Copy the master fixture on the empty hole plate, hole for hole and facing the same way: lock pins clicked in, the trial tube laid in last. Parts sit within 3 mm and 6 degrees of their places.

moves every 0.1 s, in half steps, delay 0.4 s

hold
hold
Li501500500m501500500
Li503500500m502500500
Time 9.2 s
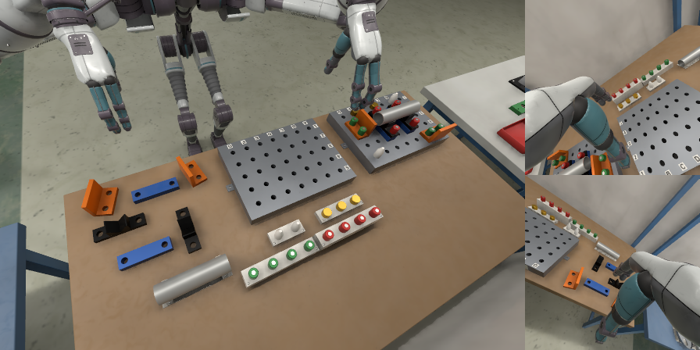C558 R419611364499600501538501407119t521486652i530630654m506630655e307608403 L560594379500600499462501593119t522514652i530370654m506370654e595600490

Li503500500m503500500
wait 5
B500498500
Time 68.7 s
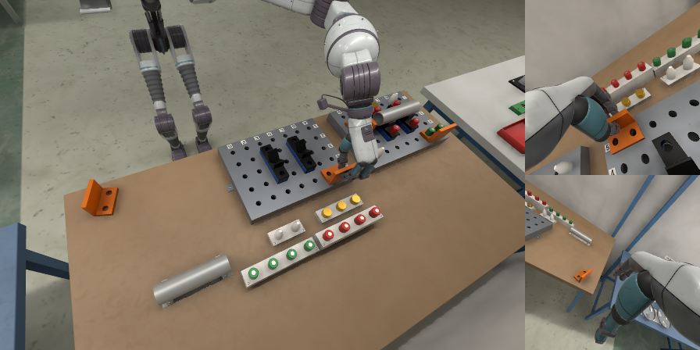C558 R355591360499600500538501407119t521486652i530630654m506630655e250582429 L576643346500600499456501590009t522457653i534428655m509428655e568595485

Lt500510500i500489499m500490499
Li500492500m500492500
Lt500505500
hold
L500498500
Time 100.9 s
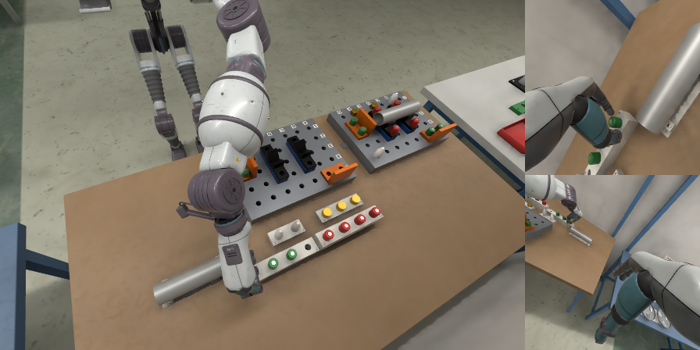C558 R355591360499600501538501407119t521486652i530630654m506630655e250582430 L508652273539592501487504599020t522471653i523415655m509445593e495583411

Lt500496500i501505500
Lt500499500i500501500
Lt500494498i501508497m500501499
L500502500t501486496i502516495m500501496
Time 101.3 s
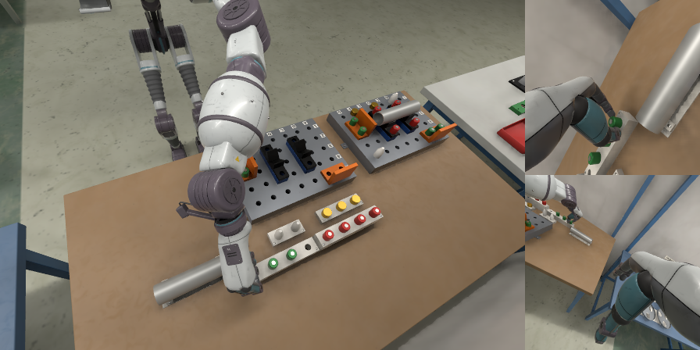C558 R355591360499600501538501407119t521486652i530630654m506630655e250582430 L508652273539592501487504599013t522467653i523421655m509445593e495583411

Lt502479494i504521493
L500496500m500500496
L500488502i503520493m500500496
L500470502t502480494m500500496
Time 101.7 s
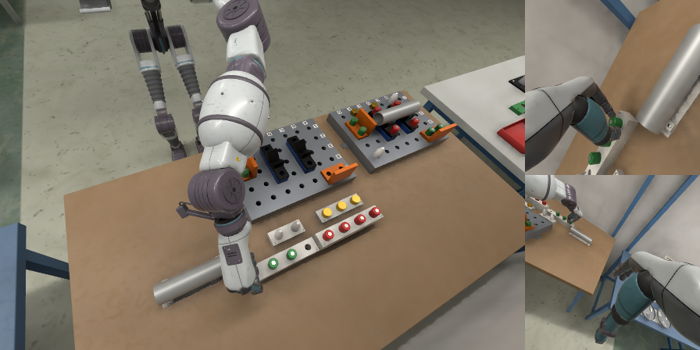C558 R355591360499600501538501407119t521486652i530630654m506630655e250582430 L508652273539592501487504599010t522465653i524423655m509445592e495583411

L500450500m500500496
L498436502
L497428507t503480494m500500496
L497434523e535444521
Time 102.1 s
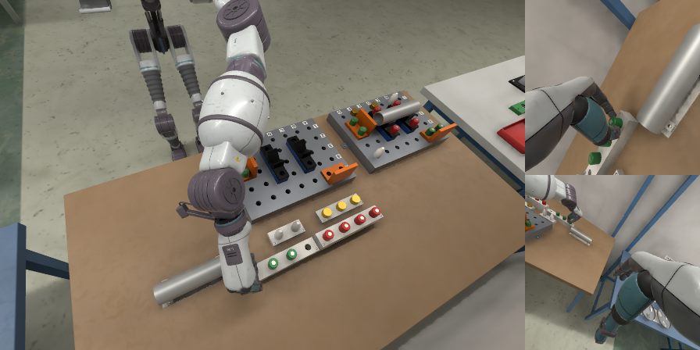C558 R355591360499600501538501407119t521486652i530630654m506630655e250582430 L508651273539592501487504599008t521464653i525425655m509446587e495582411

L493448549e563428535
L491462576500500500500m500499498e584422553
L487470595e590426564
L485478604e582432565
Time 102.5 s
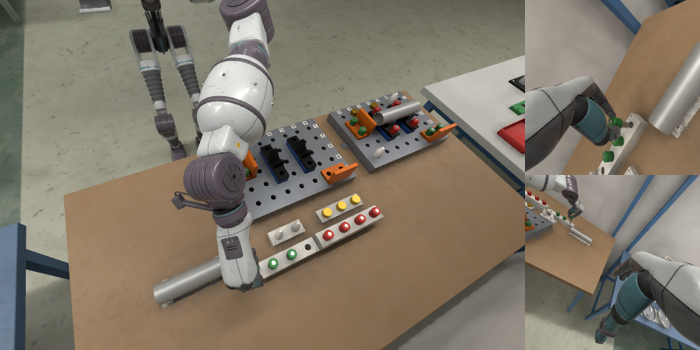C558 R355591360499600501538501407119t521486652i530630654m506630655e250582430 L508639274539592501487505599008t521464653i524425655m509446583e498576412

L483482606
L483488606
L485492606e559458561
L485494606e550458558
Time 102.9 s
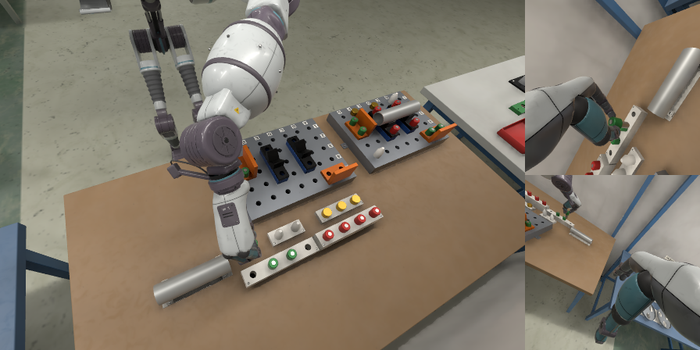C558 R355591360500600501538501407119t521486652i530630654m506630655e250582430 L506631288539592500487505599008t521464653i524425655m509445580e513561422

L483490606e546462557
L483492606e543470556
L485494606e541474556
L485502606e539480555
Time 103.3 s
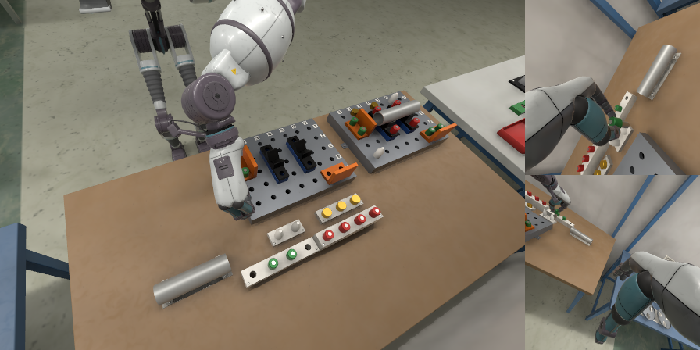C558 R355591360500600501538501407119t521486652i530630654m506630655e250582430 L502628310539592500488506599008t521464653i524425655m509445579e528550436

L485508604e538490551
L485522596t504480494i503519493m500499499e544522541
L487532579e542538530
L492546555e526532515
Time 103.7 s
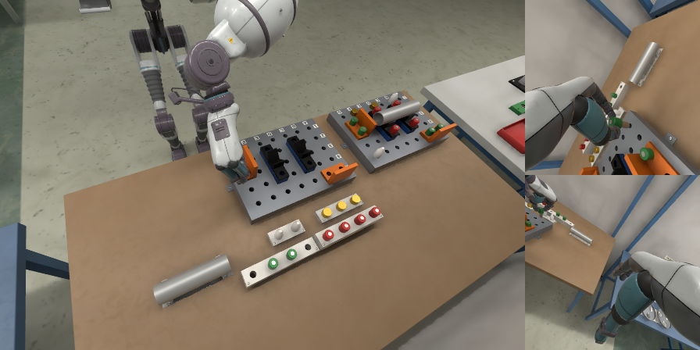C558 R355591360500600501538501407119t521486652i530630654m506630655e250582430 L498627333539592500487505599008t521464653i524425655m509445579e537543448

L496548530
L497540513
L497526505
L498514502
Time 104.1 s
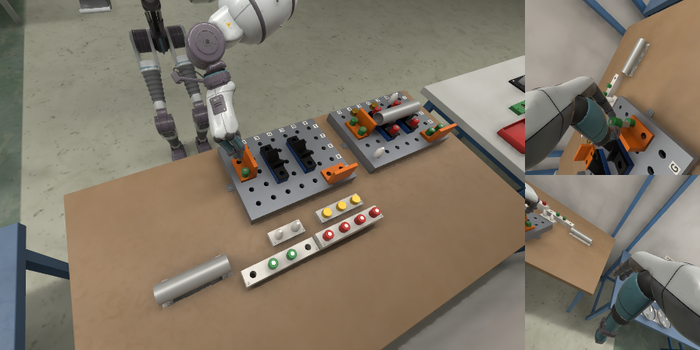C558 R355591361500600500538501407119t521486652i530630654m506630655e250582430 L495630352539592500487505599009t521464653i524425654m509444579e546546458

L500506500
hold
hold
hold
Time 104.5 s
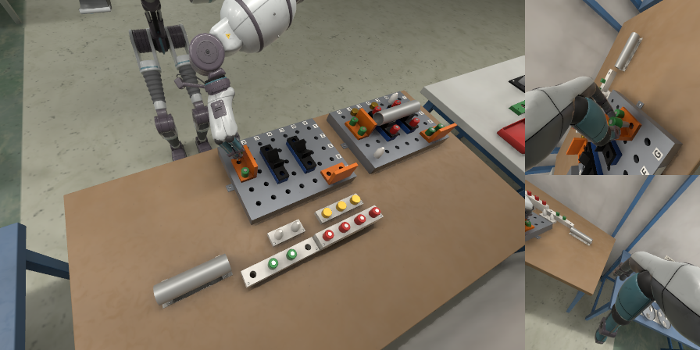C558 R355591360499600501538501407119t521486652i530630654m506630655e250582430 L494639356539592501487504599009t521464653i524425654m509444578e548550458

L502504500
L502510500498500498500
L502522500t505479494
L500530500
L500528500e498512492
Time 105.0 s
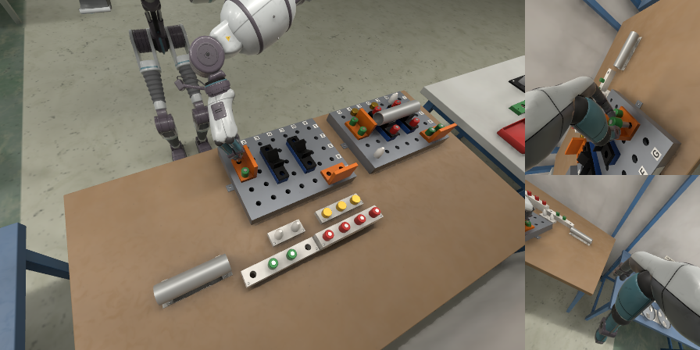C558 R355591360499600501538501407119t521486652i530630654m506630655e250582430 L494640356539592502487504599009t521464653i524425654m509444578e548550457

L500520500e499504496
L500520500e502506498
L502520500e501512496
L502522500e499510494
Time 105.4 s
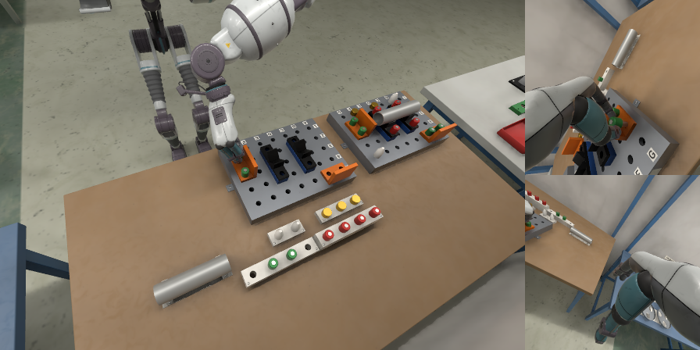C558 R355591360499600501538501407119t521486652i530630654m506630655e250582430 L495644356539592501487505599009t522464653i524425654m509444578e548553456

L502526500
L502530502
L502530502
hold
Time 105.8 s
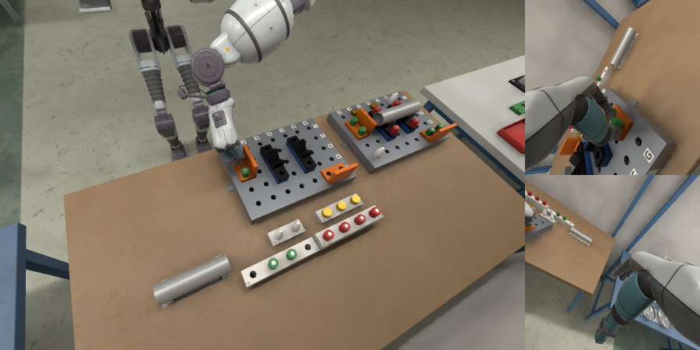C558 R355591361499600500538501407119t521486652i530630654m506630655e250582430 L494647356539592500487505599009t521464653i524425654m509444578e548554455

hold
L502508502
L502502502
hold
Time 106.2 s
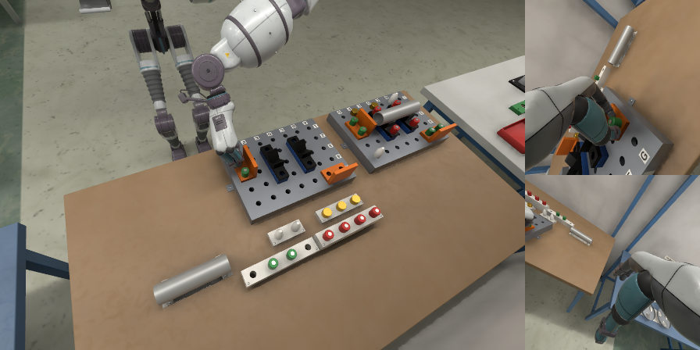C558 R355591361499600500538501407119t521486652i530630654m506630655e250582430 L494650356539592500487505599009t521464653i524425654m509444578e548556454

L500502502
hold
hold
Lt503490497i502510497
Lt500500499i500501500
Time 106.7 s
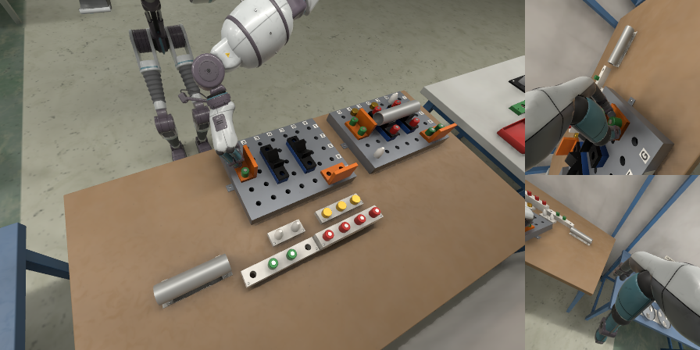C558 R355591360499600501538501407119t521486652i530630654m506630655e250582430 L495650356539592501487505599009t522463653i524425654m509444578e548556455

Lt500501500i500499500
hold
Lt500501500i500500499
Li500500499
Lt500503500i499498500
Li499498500
L500494500t501501500i500498500
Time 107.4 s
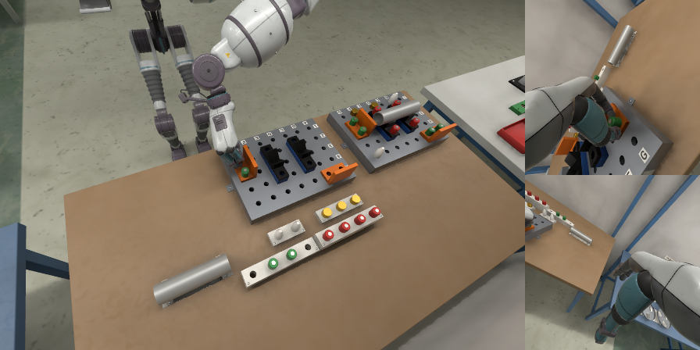C558 R355591360499600501538501407119t521486652i530630654m506630655e250582430 L495650356539592501487505599012t521466653i524422654m509444578e548556455

L500482498i500497500m500501504
L500460498t500499500m500501507e500476510
L500436500m500500507e500464516
L502424498m499500508e498458519
L503426493500502500500i500499500m499501506e498462519
L508442474500506502500m500501505e499474513
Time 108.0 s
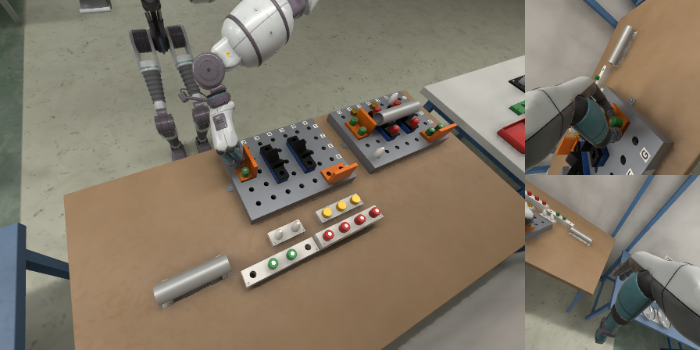C558 R355591360499600501538501407119t521486652i530630654m506630655e250582430 L495648356539592501487505599016t522468653i523419654m509444579e548555455

L518464445500510502500m500500503e498492500
L529484418501516504500m500500502e495508489
L536500404501520506500e494520481
L536506397499520506500m500500501e492528475
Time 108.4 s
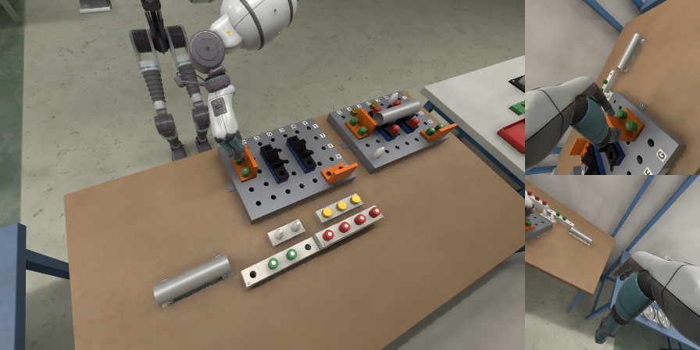C558 R355591361499600500538501407119t521486652i530630654m506630655e250582430 L495634356539592500488505599015t522467653i523417654m508445589e548548459

L536512396499520506500e489534468
L536516397499522506500e486536464
L536518397497522507500e481538459
L536520397497522505500e476540456
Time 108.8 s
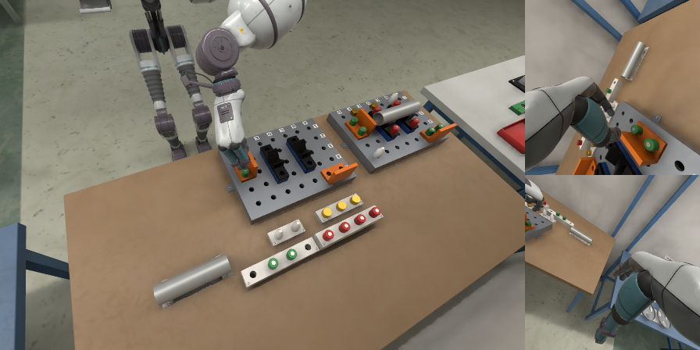C558 R355591360499600500538501407119t521486652i530630654m506630655e250582429 L500629341537593497498504600015t522467653i523416654m508446592e547548457

L536522396499522504500
L536522396499520506500
L536526397499520506500
L533530402499520504500e445572437
